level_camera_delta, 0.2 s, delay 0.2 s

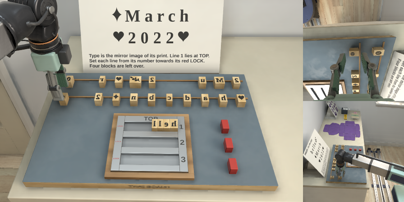R -240 509 541, 0 100 0, 3 0 100, 40. Camera 584, -1 72 70, 100 1 0

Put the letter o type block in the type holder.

R496507502500500500500
